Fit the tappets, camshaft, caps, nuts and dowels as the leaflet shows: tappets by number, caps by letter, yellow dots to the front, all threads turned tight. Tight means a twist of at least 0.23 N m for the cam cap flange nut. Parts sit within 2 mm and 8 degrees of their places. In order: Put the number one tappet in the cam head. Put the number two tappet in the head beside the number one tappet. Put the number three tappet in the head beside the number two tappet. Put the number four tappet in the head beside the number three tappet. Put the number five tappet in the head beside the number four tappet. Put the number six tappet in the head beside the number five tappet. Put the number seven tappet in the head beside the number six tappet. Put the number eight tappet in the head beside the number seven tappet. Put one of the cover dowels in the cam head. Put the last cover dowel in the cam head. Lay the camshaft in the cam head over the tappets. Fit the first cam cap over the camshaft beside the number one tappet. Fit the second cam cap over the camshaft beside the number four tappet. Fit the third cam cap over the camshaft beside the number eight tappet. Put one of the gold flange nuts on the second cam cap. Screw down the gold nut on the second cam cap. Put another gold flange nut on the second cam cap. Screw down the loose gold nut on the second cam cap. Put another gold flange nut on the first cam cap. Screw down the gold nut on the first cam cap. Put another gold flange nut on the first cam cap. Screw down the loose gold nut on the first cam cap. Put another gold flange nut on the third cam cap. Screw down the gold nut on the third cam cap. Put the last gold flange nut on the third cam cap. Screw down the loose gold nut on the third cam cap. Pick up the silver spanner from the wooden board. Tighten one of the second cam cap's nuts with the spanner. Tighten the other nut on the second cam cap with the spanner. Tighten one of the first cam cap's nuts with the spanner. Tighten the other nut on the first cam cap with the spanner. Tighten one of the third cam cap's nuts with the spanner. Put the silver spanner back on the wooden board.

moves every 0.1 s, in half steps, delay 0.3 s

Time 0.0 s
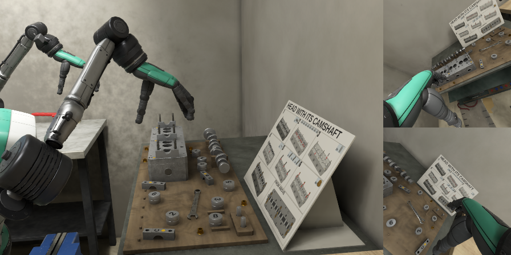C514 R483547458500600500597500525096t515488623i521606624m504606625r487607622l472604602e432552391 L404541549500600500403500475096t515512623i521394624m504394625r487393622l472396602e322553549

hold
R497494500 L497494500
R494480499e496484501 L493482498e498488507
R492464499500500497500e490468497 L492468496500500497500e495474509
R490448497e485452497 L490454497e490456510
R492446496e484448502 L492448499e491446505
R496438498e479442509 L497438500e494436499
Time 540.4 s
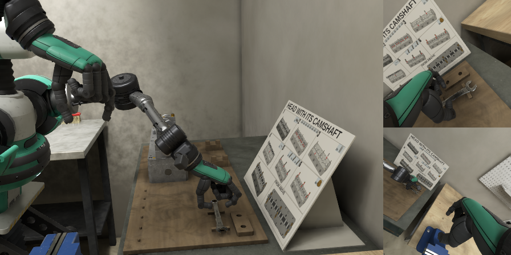C514 R456530396500600500600500507030t515516625i515578626m506544574r490540566l478539559e392543351 L513609460505600500400505493018t517476606i517429608m506457574r490460566l479461559e446541532

hold
hold
hold
Lt500501501i500499502m500500501
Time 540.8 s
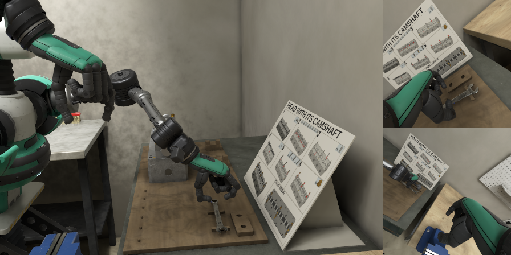C514 R456530396500600500600500507030t515516625i515578626m506544574r490540566l478539559e392543351 L513605460507600500400507493018t517476606i517430608m506457574r490460566l479461559e446539533

Lt501506509i500492511m499499512
Lt502518517i501478517m498489532
Lt500528515i504471512m499460546
Lt499528507i505479505m501441536
Lt498518500i506491500m502457516
Lt498508498i504495499m502475501
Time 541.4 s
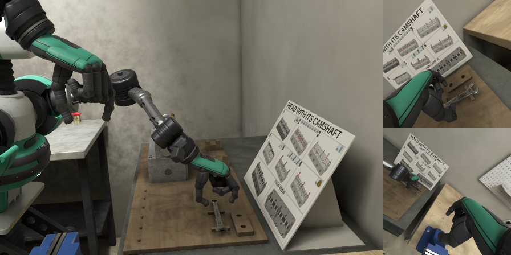C514 R456530396500600500600500507030t515516625i515578626m506544574r490540566l478539559e392543351 L513605460507600500400507493054t518494623i518407625m504444610r490460566l479461559e446539533

Lt498503499m500490499
hold
Lm500498500
hold
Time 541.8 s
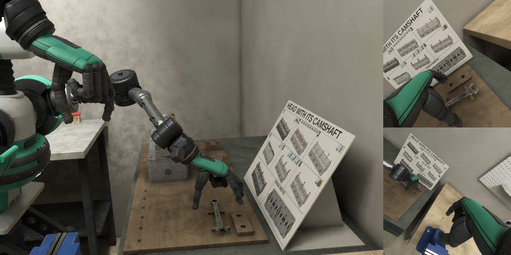C514 R456530396500600500600500507030t515516625i515578626m506544574r490540566l478539559e392543351 L513605460507600500400507493096t516512623i524394624m506395625r490460566l479461559e446539533

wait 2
Lt500490502i500508501m500505500
L497498500t500485502i500514501m500510500
Lt500485501i500514501m500512500
Lt500489500i500512500m500512500
L500500500t500490500i500512500m500512500
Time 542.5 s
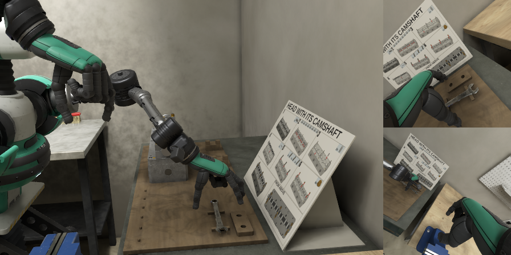C514 R456530396500600500600500507030t515516625i515578626m506544574r490540566l478539559e392543351 L512605460507600500400507493088t515504625i524403625m506399625r490460566l479461559e446539533

Lt500487500i500511500m500512500
Lt500488500i500512500m500512500
Lt500490500i500512500m500512500
Lt500491500i500512500m500512500
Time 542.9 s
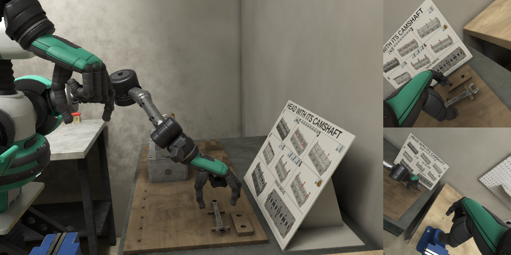C514 R456530396500600500600500507030t515516625i515578626m506544574r490540566l478539559e392543351 L512605460507600500400507493053t515486625i524421625m506417625r490460566l479461559e446539533

Lt500490500i500506500m500512500
Lt500495500i500505500m500505500
Lt500496500m500505500
Lt500497499i500503499m500502499
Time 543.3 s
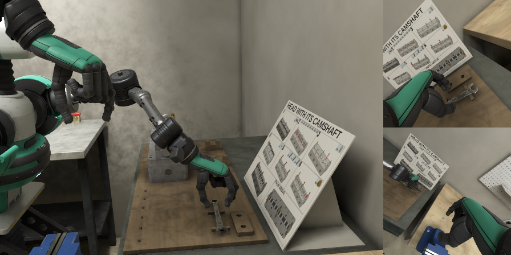C514 R456530396500600500600500507030t515516625i515578626m506544574r490540566l478539559e392543351 L512605460507600500400507493029t515476625i524433626m506430625r490460566l479461559e446539533

Lt500499500i500501500m500501500
Lt500499500m500501500
Li500499500
hold
hold
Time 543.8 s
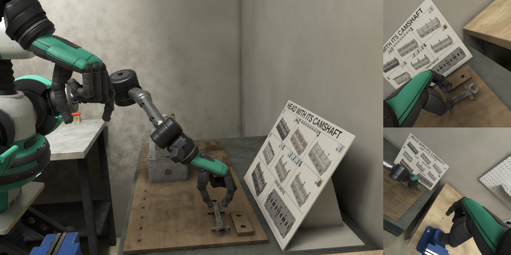C514 R456530396500600500600500507030t515516625i515578626m506544574r490540566l478539559e392543351 L512605460507600500400507493021t515472625i524435625m506435625r490460566l479461559e446539533

L500510500
L498524501500498500500
L498536501
L500538500500498500500
L502532499
L499526498
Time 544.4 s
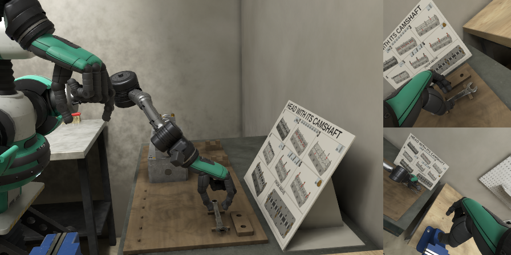C514 R456530396500600500600500507030t515516625i515578626m506544574r490540566l478539559e392543351 L512609460507600500401507492021t515472625i524435625m506435625r490460566l479461559e446541532

L498516501
L498510501
L500506500
L500506500
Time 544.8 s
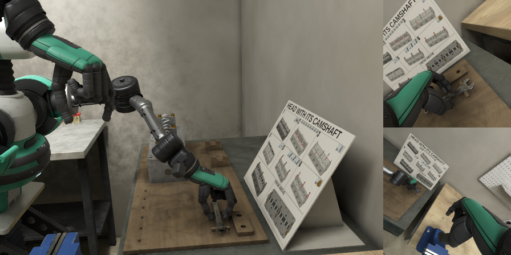C514 R456530396500600500600500507030t515516625i515578626m506544574r490540566l478539559e392543351 L512615460507600500401507492021t515472625i524435625m506435625r490460566l479461559e446544531

hold
hold
hold
L500504503493500501500t500496500i500503500m500504500e500496510
L500502503486500498500t500495500i500504500m500505500
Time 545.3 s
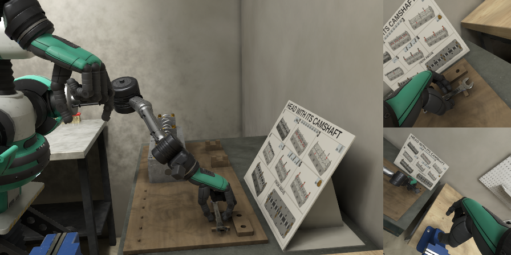C514 R456530397500600500600500507030t515516625i515578626m506544574r490540566l478539559e392543351 L512615460507600500401507492021t515471624i524435625m506435625r490460566l479461559e446545531

Lt500495500i500504500m500505500
L501502502494500499500t501493499i500504500m500505500
Li500504500
Lt501491497i499502499m500503498
Lt503479492i498507497m499509495r500500498l500500498
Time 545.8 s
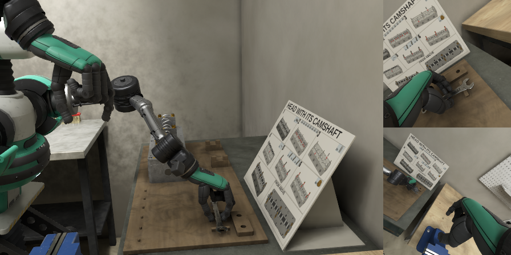C514 R456530397500600500600500507030t515516625i515578626m506544574r490540566l478539559e392543351 L512615460507600494401507492014t514469625i524439625m506440625r490460566l479461559e446544534

Lt504469486i497513494m499514492r500500497
Lt504469485i498515494m499515492l501500497
L500498500t504468485i498516494m499516492r500500497
L500494500i498516493r500500497l501499498
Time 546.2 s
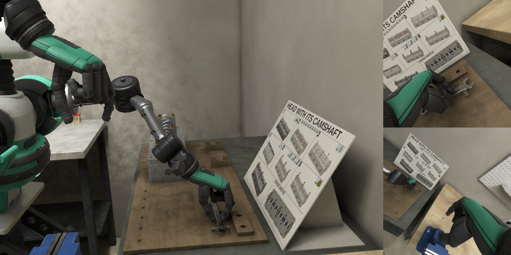C514 R456530396500600500600500507030t515516625i515578626m506544574r490540566l478539559e392543351 L512615460507599493401507492009t515465624i523441625m506441625r490460565l479461558e446544535

L500490500t503469485l500500498
L498486501t503470486i497515494m502514493r500500497l500500498
L498484501t503472487i497513495l500500498
L498480501t502473488m501513493r499499497l500499498
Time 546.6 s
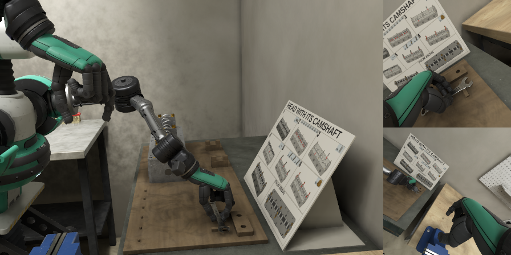C514 R456530396500600500600500507030t515516625i515578626m506544574r490540566l478539559e392543351 L512615460507599493401507492008t515464624i524441625m503442624r491460561l479460555e446544535

L499474506t502475489i497512495m499512494l500499498
L495466514t502476490i498511496l500499498
L489460534t501477491r500499499
L482454555l500499499e489462557
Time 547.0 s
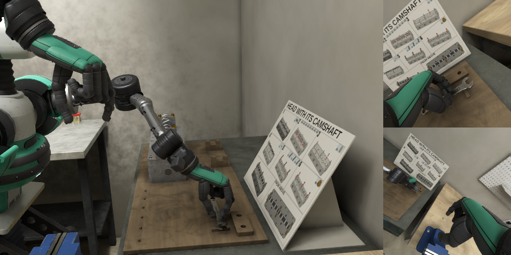C514 R456530396500600500600500507030t515516625i515578626m506544574r490540566l478539559e392543351 L512612460507599493401507492008t515465624i524441625m506442625r490460558l479460553e446542536

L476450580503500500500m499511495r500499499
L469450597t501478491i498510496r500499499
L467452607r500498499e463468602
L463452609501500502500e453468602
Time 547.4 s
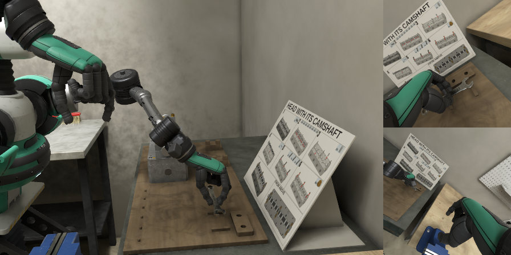C514 R456530396500600500600500507030t515516625i515578626m506544574r490540566l478539559e392542351 L510603468508599493401507492008t515465624i524442625m506442625r490459557l478458551e444536547

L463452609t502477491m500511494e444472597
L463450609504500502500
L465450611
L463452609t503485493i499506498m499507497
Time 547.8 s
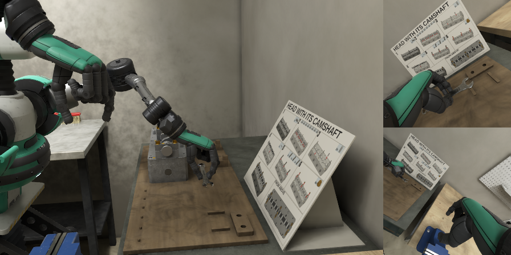C514 R456530397500600500600500507030t515516625i515578626m506544574r490540566l478539559e392543351 L503594489508600494401507491008t514465624i524442625m506442625r490457556l478458551e435530568

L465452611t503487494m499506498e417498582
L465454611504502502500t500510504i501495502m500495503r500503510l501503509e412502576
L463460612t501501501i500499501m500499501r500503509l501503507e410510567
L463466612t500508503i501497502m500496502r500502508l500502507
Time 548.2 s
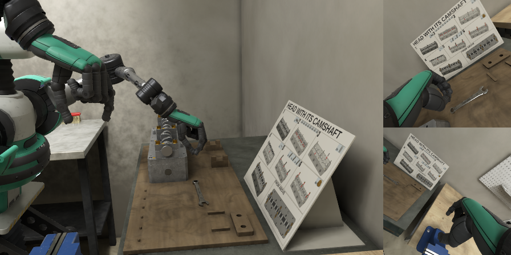C514 R456530396500600500600500507030t515516625i515578626m506544574r490540566l478539559e392543351 L496584511508600495401508492000t515454620i523446623m506447622r490457556l478458551e420528586

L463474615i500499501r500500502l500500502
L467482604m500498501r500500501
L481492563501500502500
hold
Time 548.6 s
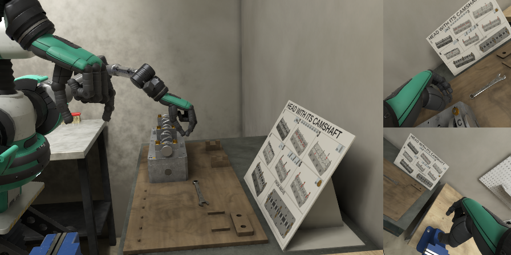C514 R456530396500600500600500507030t515516625i515578626m506544574r490540566l478539559e392543351 L489576534508600497401508493001t516460623i524443625m506444624r490460565l479461559e401533600

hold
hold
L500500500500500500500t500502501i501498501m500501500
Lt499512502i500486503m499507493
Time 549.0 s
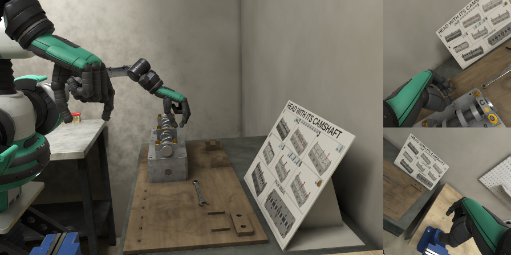C514 R456530397500600500600500507030t515516625i515578626m506544574r490540566l478539559e392543351 L486574545508600497401507493005t515463624i523443625m506443625r490460566l479461559e395536603

Lt499529503i499469503m499516476
Lt500540499i493460498m500514460
Lt501536496i494468495m501504461
L500498500i494482495m501498478
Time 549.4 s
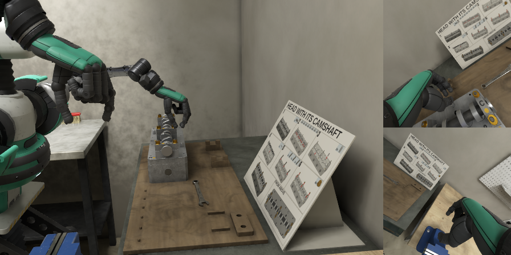C514 R456530397500600500600500507030t515516625i515578626m506544574r490540566l478539559e392543351 L486574545508600497401507493014t515470626i524433628m505449620r490460566l479461559e395536603

hold
Li498498499m500499497
Li499500500
hold
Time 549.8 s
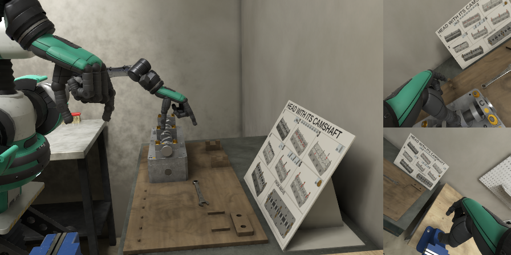C514 R456530396500600500600500507030t515516625i515578626m506544574r490540566l478539559e392543351 L486574545508600497401507493069t515510623i517395624m506457577r490460566l479461559e395536603

hold
hold
L505504484t500490502i500505502
L512508463501498502500t500485501i500511502
L521518438t500485498i500511501
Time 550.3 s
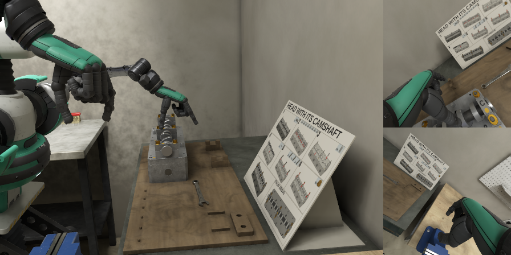C514 R456530396500600500600500507030t515516625i515578626m506544574r490540566l478539559e392543351 L486574545508600497401507493071t515512623i515394624m506457574r490460566l479461559e395536603

L528528422501498504500t500489493i500512497
L533542411501496504500t500490487i500510491e585476449
L533554409501496504500t500490486i500512484e585482444
L529568414t501489489i501511486e579490441
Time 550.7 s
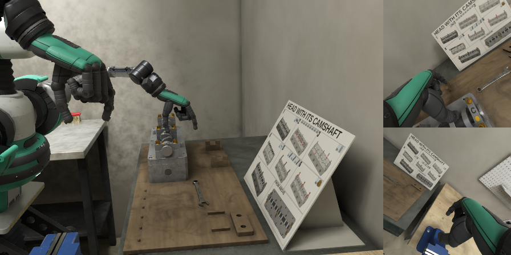C514 R456530396500600500600500507030t515516625i515578626m506544574r490540566l478539559e392543351 L490579532505600498400505491043t515492620i515411624m506457574r490460566l479461559e405533598

L527576418501498502500t501488495i501510492e576502438
L527580421501498502500t501492498i501510498
L527580424500496503500t501494499
L524576430500496503500t501494500i501506500
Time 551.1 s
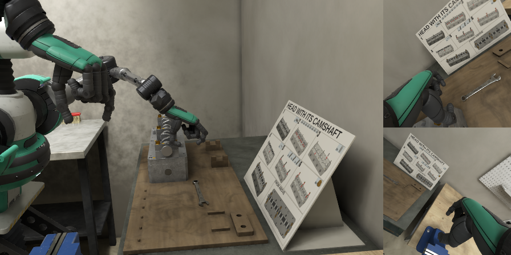C514 R456530396500600500600500507030t515516625i515578626m506544574r490540566l478539559e392543351 L496591517503600499401503490024t516480607i516425608m506457574r490460566l479461559e422530585

L520564441t500499500i500502499
L515546458500500500500t500497498i502509496m500500498r500500499l500500499
L509528475500500500500t500501500i500502500m501500500r500500501l501500500
L504512489t500500499i500501500m500500501e509502485
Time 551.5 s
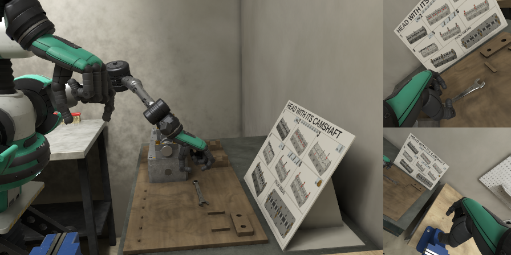C514 R456530396500600500600500507030t515516625i515578626m506544574r490540566l478539559e391542351 L500606502500600500401500488013t517473607i517433608m506457574r490460566l479461559e434536572

Lt501493498i501506498m500500499r500500499l500500499e504496492
L500500500t500499500i500499500m499500500r499500500l500500501
Lt500500501i499498501l500500501
Li499496502m500500501r500500501l500500501
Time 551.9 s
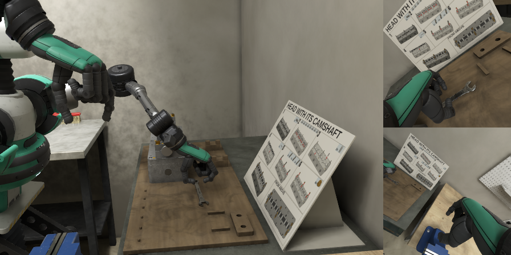C514 R456530397500600500600500507030t515516625i515578626m506544574r490540566l478539559e392543351 L501610499500600500401500488009t517471605i518437606m506457574r490460566l479461559e437537568

hold
hold
L498512501500496500500
L498528501500494500500
L497538500500494500500
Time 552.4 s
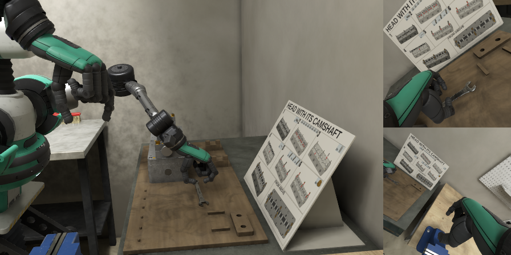C514 R456530397500600500600500507030t515516625i515578626m506544574r490540566l478539559e392542351 L501610499500600500401500488010t517471606i518435608m506457574r490460566l479461560e437537568

L498536501500496500500
L498530501
L500524500
L500516500
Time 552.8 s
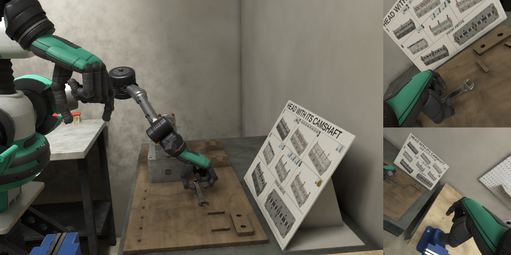C514 R456530396500600500600500507030t515516625i515578626m506544574r490540566l478539559e392542351 L501616499500600500401500484010t517471606i518435608m506457574r490460566l479461560e438541567

L500508500
L498504501
L498504501
hold
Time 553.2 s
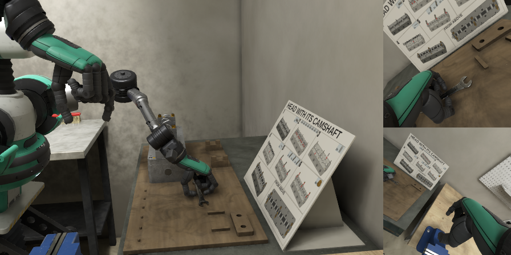C514 R456530396500600500600500507030t515516625i515578626m506544574r490540566l478539559e392542351 L501620499500600500401500484010t517471606i518435608m506457574r490460566l479461560e439543566

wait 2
Lt500495500i500504500
hold
Li500504500
Li500504500
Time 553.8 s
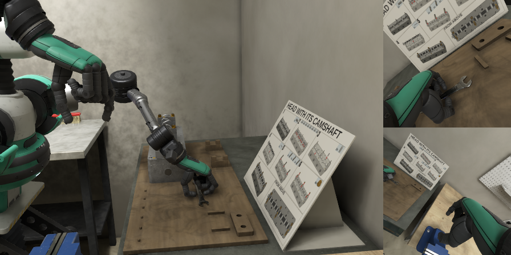C514 R456530396500600500600500507030t515516625i515578626m506544574r490540566l478539559e392542351 L501620499500600500401500484007t517469606i518437607m506457574r490460566l479461560e439543567

Li500504500
L500502500t500498500i500504500
Lt500502500i500501500
Lt500499499i500502499m500500499r500500498l500500499
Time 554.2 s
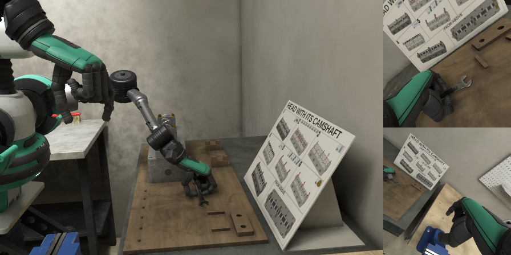C514 R456530396500600500600500507030t515516625i515578626m506544574r490540566l478539559e392542351 L501620499500600500401500484002t517466606i518440608m506457574r490460566l479461560e439543567

Lt501498498m500500497r500500497l501500497
Lt501497499i501503499m500500497r500500497
Li501504499m500500497r500500497l501499497
Lm500500497r500500497
Lt500497499m500500497r500500497l500500498
Lm500500497r500500497l500500498
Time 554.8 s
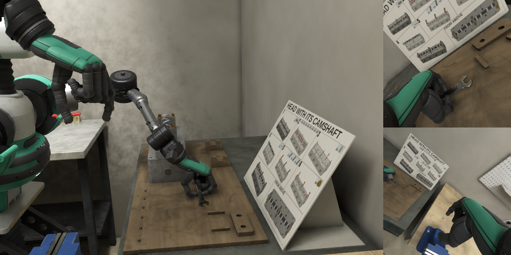C514 R456530397500600500600500507030t515516625i515578626m506544574r490540566l478539559e392542351 L501620499500600500401500484002t518466606i519441607m506457571r490460563l479461557e439543567

Lm500500497l500500498
L499500498r500499498l500499498
L499496498
L499490498m500499499l500499499e500488497
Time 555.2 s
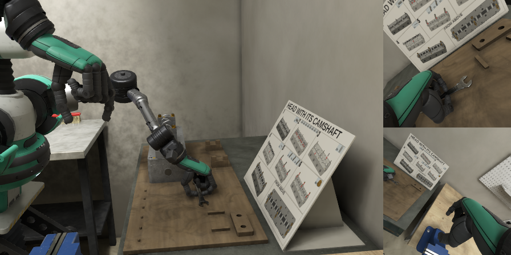C514 R456530397500600500600500507030t515516625i515578626m506544574r490540566l478539559e392542351 L501620499500600500401500484002t518466606i519441607m506457567r490460559l479460554e439543567

L498486501i500504498r499499499
L500484500
L500484500
L502484499
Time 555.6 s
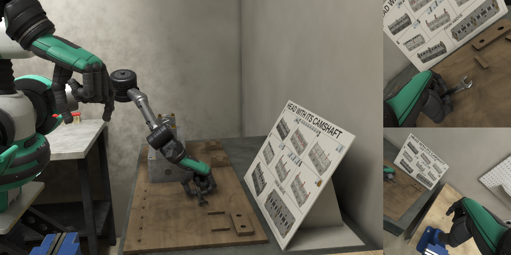C514 R456530396500600500600500507030t515516625i515578626m506544574r490540566l478539559e392543351 L501619499500600500401500484002t518466606i518442607m506456565r490459558l478459552e438541566

L502484496
L505486484
L508488468500502500500
L513490452500504500500
